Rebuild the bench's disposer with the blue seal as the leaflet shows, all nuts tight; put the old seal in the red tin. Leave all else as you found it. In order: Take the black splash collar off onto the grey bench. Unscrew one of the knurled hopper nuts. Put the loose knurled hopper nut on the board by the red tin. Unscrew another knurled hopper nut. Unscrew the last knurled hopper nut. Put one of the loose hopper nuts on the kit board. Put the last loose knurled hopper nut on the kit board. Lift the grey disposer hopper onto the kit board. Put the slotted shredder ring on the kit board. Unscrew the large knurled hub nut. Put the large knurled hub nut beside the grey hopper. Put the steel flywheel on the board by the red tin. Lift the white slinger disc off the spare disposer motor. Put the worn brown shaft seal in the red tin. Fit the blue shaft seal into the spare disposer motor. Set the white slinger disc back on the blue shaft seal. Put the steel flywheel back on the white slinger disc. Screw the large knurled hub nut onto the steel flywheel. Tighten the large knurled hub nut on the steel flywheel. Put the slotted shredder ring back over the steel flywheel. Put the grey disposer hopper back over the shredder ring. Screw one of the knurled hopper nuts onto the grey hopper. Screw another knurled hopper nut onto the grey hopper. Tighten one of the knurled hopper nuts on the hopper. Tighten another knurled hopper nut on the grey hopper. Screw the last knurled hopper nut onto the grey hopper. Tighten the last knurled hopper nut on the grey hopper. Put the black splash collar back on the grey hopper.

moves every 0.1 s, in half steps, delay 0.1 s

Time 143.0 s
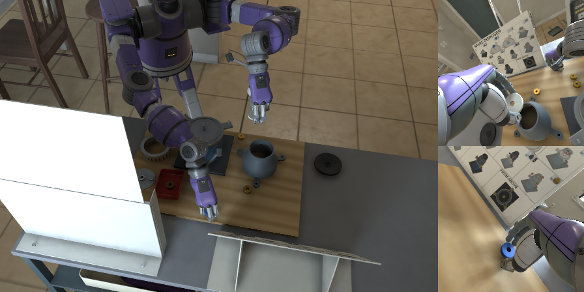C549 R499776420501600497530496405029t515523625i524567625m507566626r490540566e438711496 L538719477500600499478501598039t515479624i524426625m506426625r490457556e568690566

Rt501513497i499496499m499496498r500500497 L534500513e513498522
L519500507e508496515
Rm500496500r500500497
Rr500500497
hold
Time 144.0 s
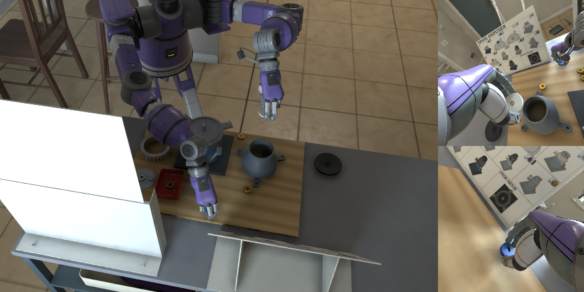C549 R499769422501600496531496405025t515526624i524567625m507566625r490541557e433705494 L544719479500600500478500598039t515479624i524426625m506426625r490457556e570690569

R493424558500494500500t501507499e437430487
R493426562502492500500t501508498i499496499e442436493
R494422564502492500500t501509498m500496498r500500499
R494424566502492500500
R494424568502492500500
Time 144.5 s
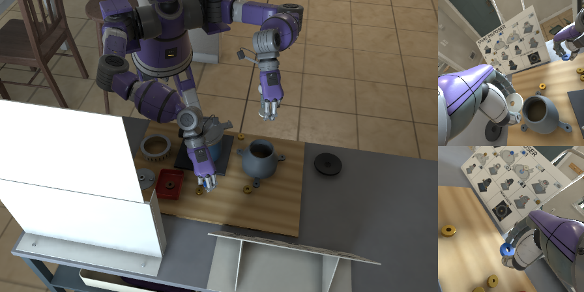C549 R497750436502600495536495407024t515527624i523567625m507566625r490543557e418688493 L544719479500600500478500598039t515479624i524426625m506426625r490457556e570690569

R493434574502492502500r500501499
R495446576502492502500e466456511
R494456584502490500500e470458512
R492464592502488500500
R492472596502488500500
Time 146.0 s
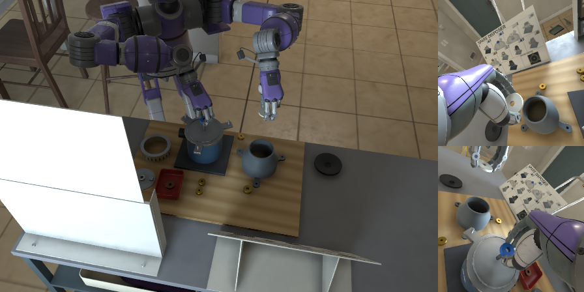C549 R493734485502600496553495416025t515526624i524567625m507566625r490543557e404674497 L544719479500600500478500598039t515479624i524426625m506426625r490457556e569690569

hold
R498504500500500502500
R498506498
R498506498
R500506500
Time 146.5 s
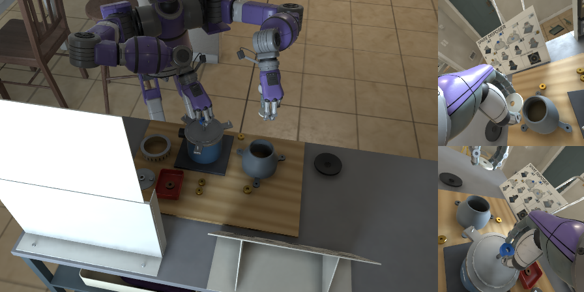C549 R492735485501600496553496416025t515526625i524567626m507566625r490543557e404674497 L544719479500600500478500598039t515479624i524426625m506426625r490457556e569690569

R500508500
R500510500
hold
Rm499499500r500499501
Rt500503499r500499502
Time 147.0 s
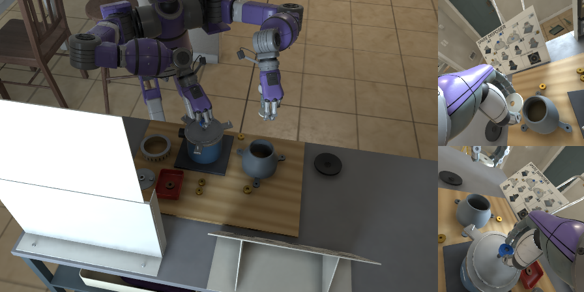C549 R492737485501600496553496416020t515529624i524564625m507565624r490543557e404675496 L544719479500600500478500598039t515479624i524426625m506426625r490457556e569690569

hold
R500502500m500498500r500500502
R500512500
R500524500
R502528500e507506497
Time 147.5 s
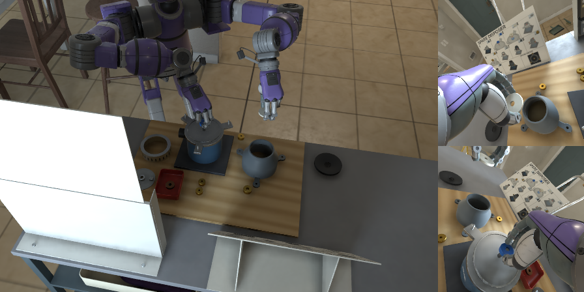C549 R492738485502600495553495416020t514528624i523563625m506564625r490542560e404676496 L544719479500600500478500598039t515479624i524426625m506426625r490457556e569690569

R500534500t501505499
R500532500t501506499r500500499
R500528500t502507499
R500532500i500500501m500499500r500500498
R500534502i500500501
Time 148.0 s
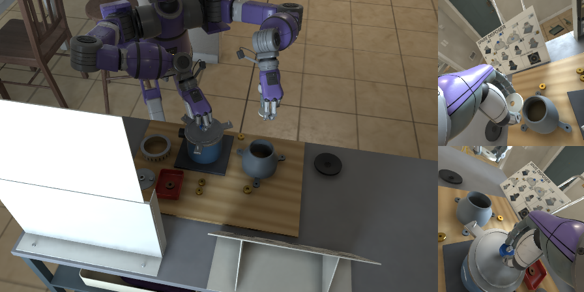C549 R493741485503600494553493416020t514527624i523562624m506563624r490542559e405677495 L544719479500600499478501598039t515479624i524426625m506426625r490457556e569690569

R498534502t502508499
Rm500498499
Rt501509498m500497499r500501499
R500510500500500502500t502510498
Ri500499500r500501498
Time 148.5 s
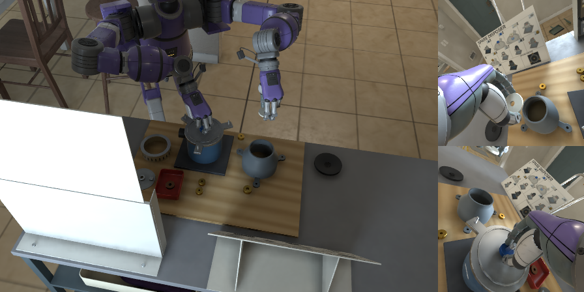C549 R492744485502600495554495416019t514529624i523562625m506564625r490542558e406678495 L544719479500600500478500598039t515479624i524426625m506426625r490457556e570690569

Rt502509498
Rt501507498m500498499
R500508498t500502500m500499500r500500501
Rt500499500i500501500m500501500
Rt500499500i500502500m500502500
R500504500t500499499i500503500m500503500
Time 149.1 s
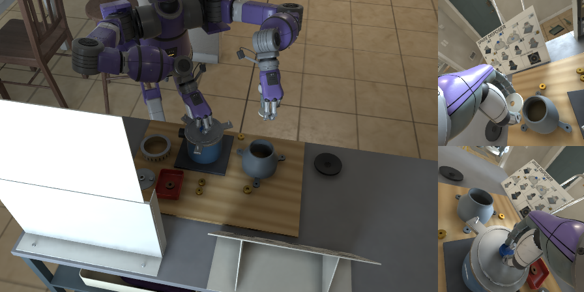C549 R493744485502600495554494416021t514527625i523561624m506564625r490543557e406679495 L544719479500600500478500598039t515479624i524426625m506426625r490457556e570690569

R500490500t501498500i500505501m500503500
R498472500t501495500i500508501m500505500r500499501
R492450499t501496500i501507501r500498504
R481438503m500503500r500498506 L496500501
R460442508502500500500r500499506e453468519 L473506504
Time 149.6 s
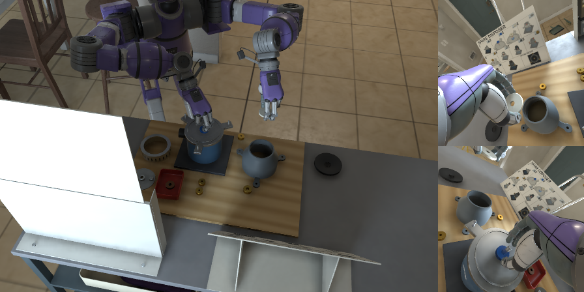C549 R491737485501600495553495416032t515522624i523570625m506570625r490541560e402674497 L544719479500600500478500598039t515479624i524426625m506426625r490457556e569690569

R438452511504500501500r500499504 L447510506
R421464513r500500503 L424514507
R411474515504498503500 L412516509
R407476516r500500501 L403520510502500500500e475492464
R409476517504500503500e408524537 L403518512
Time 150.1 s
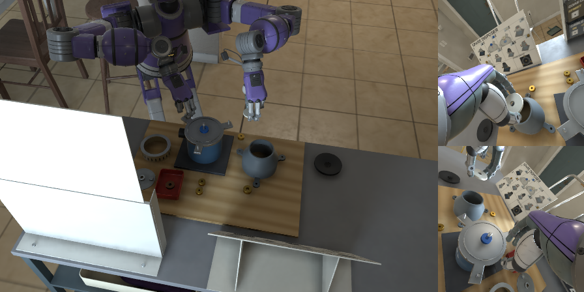C549 R472726488501600498554497416033t515522624i524571625m506571625r490541566e380673504 L526723481500600500478500598039t515479624i524426625m506426625r490457556e566690563

R411476517504500503500e413534540 L403518512
R417480516506500503500e421536541 L403520512
R433482512e440530536 L405516510
R450488509e460532524 L411520511
R473494504502500502500 L436528509
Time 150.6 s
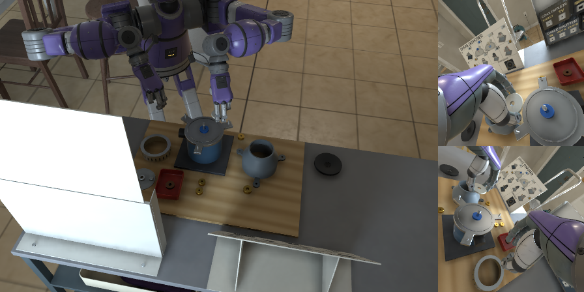C549 R450720493500600500554500416033t515522624i524571625m506571625r490540566e361682514 L498728484500600500478500598039t515479624i524426625m506426625r490457556e555689551

L461536504502500498500
L486536502
L496530499
L500518500
Lt501491498m501504499
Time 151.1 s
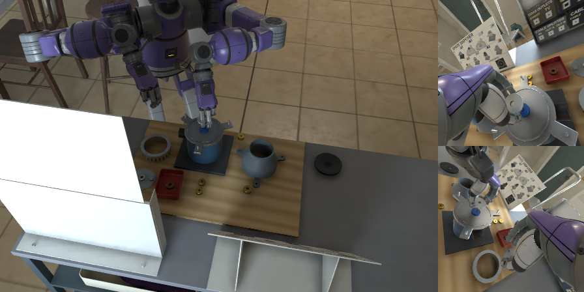C549 R449720493499600501554501416033t515522624i524571625m506571625r490540566e360683514 L493736485501600501478499598039t515479624i524426625m506426625r490457556e552692548

hold
hold
L500502500
L498506500
L498508500
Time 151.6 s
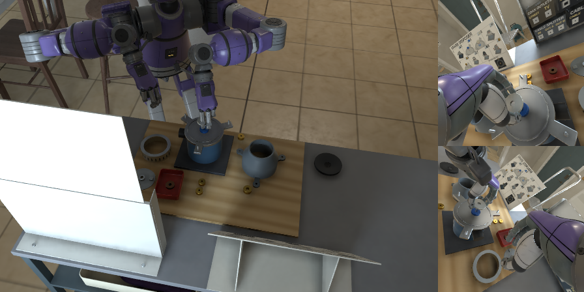C549 R449720493499600501554501416033t515522624i524571625m506571625r490540566e360683514 L493736485501600501478499598039t515479624i524426625m507426625r490457556e552693548

L500508500
L500510500
L500510500
hold
hold
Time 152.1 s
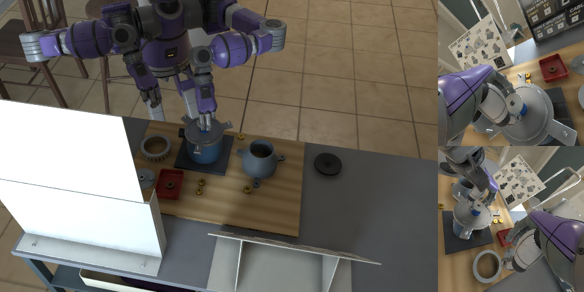C549 R449720493499600501554501416033t515522624i524571625m506571625r490540566e360683514 L493739485501600501478499598039t515479624i524426625m507426625r490457556e552694547

hold
L500512498
L500524498e502508500
L500526500e500504500
L500520500e500506500
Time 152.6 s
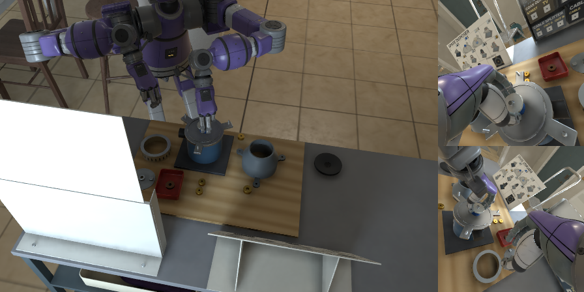C549 R449720493499600501554501416033t515522624i524571625m506571625r490540566e360683514 L493743485501600501478499598039t515480624i524426625m507426625r490457556e552695547

L500516500
L500514500
hold
L500502500t502491499i499505500m500503500
hold
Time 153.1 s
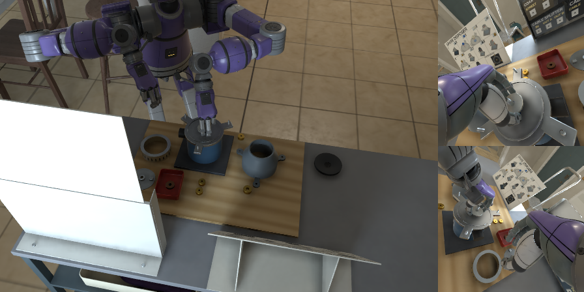C549 R449720493499600501554501416033t515522624i524571625m506571625r490540566e360683514 L493745485501600501478499598039t515480624i524426625m507426625r490457556e553697547

hold
hold
Rt500496501i499506501m500497498
Rt500486502i497517502m499484487
Rt500475501i494527500m499475469
Rt500472498i493527497m500478461
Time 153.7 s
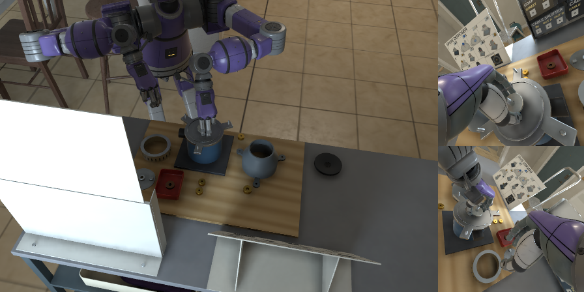C549 R449720493499600501554501416043t515513626i522583627m505559616r490540566e360683514 L493745485501600501478499598039t515480624i523426626m507426626r490457556e553697547

Rt500479497m501490469
Ri497508498m501498481
hold
Rm500500496
R499504496t500502501i499492502
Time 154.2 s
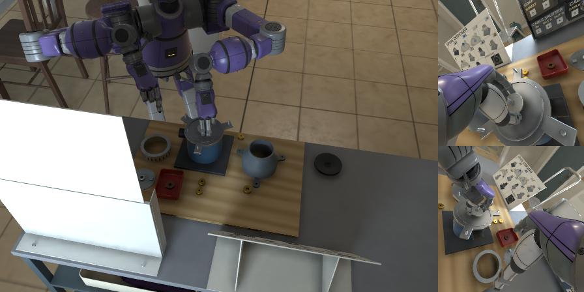C549 R449720493499600501554501416072t515488623i515606624m506544576r490540566e360683514 L493745485501600501478499598039t515480624i523426626m507426626r490457556e553697547

R494520483500502500500t501508502i500488502m500500499
R491540466500506500500t500511501i500489501
R487558452500510500500t500513501i500489495
R484568443500510500500i500489489
R481574438500510500500i501487483
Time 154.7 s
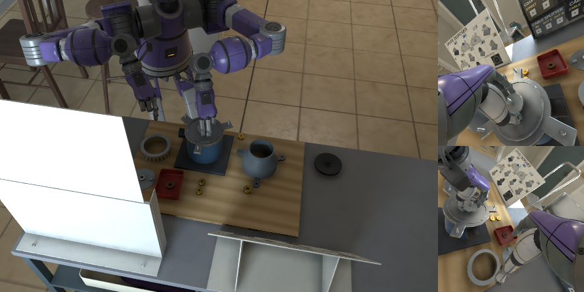C549 R447730485499600501550501413050t515501626i515588623m506544574r490540566e359689514 L493745485501600501478499598039t516479624i523426626m507426626r490457556e553697547

R481574438500510500500t500501497i501489487
R481576438498512500500t500505493i501490493
R483576439498512500500t500510485i500497498e505520491
R483574439498510500500t501511484i501497500e512518490
R483574437498510500500t501510488i500498500e514516486
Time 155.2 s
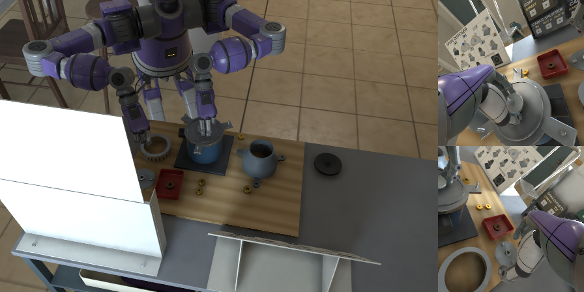C549 R441753466499600501540502408029t516514612i517573607m506544574r490540566e360695512 L493745485501600501478499598039t516480624i523426626m507426626r490457556e553697547

R483574439498512500500t500503499i500499500
R485572441498512498500t500506500i501491497m500500498r500500499
R488566456t500501499i500499500m501500500r499500500
R492556474500504500500t501500498i500501501m500500501r500500501
R498540490t500500498m500500501r500500501
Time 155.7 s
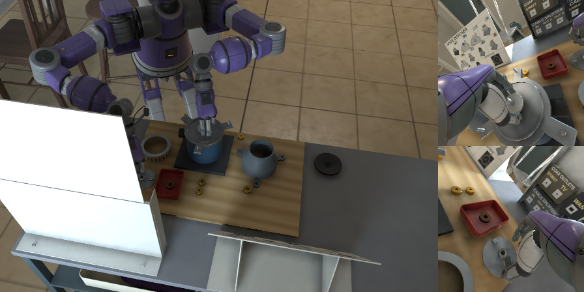C549 R437771453499600502533502406022t516520607i517570607m506544574r490540566e364701508 L493745485501600501478499598039t516480624i523426626m507426626r490457556e553697547

R500524498t501503499
R500510500
hold
R500500500
hold
R500502500 Lt500493499i500503499
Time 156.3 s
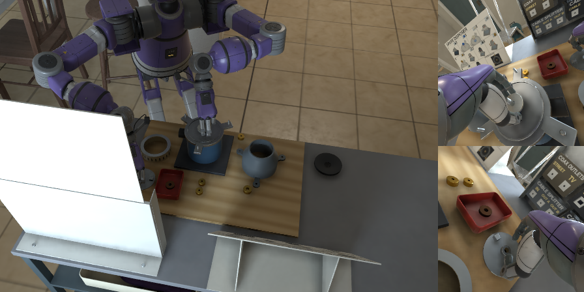C549 R437774453499600501532501405020t517522606i517571608m506544574r490540567e365702507 L493745485501600501478499598039t516480624i523426626m507426626r490457556e553697547

R500510500498502500500 Lt500498500i500501500m500501500
R502518500496502497500 L500498500t500501500i500499500m500499500
R502524500 Lt500501500i500499500m500498500
R500526500 L500498500t500502500i500498500m500498500
R500520500 L500492500t500502500i500497500m500497500
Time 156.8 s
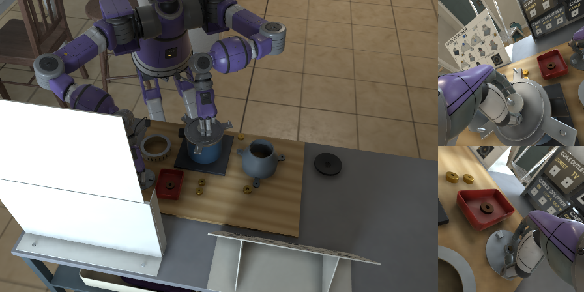C549 R437779453500600500532500405020t517522606i517571608m506544574r490540567e365704507 L493745485501600501478499598042t515481625i524424626m507424626r490457556e553697547

R500514500 L500482500t500504500i500496500m500496500
L500470500r500502504
L500464500i500499500r500501505
Ri499501500 L500474500m499500500r500501505
Lr500501506
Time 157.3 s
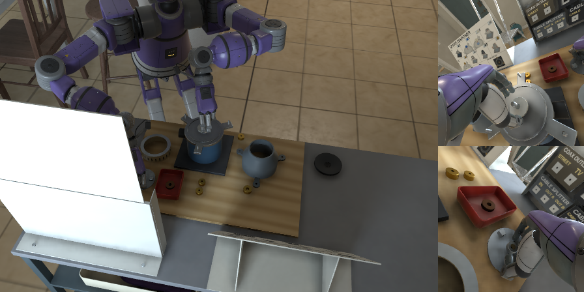C549 R438780453501600500532499405019t517523606i517571607m506544574r490540567e366705507 L493738485501600501478499598050t515485625i524421626m506420626r490459561e552693548

Rt499500500i499502501
R500502500 Lm500501499r500501504
Rt500502500i500499501 L502498500
Rt501505501i501496501 L513482510
L527466522
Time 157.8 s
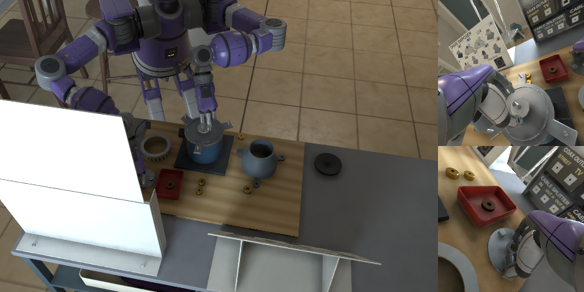C549 R438780453501600499532499405017t517525606i517570607m506544574r490540567e366705507 L494736486501600501478499598049t515485625i524421626m506422625r490460566e553693549

Ri500495500 L545464539e538478542
Rt500502500i500495500 L557464549e554480561
L567468554498500502500e556490571
Rt500502500i500495501 L568472557e553492577
Rt501503500i501496500e502494498 L570474561
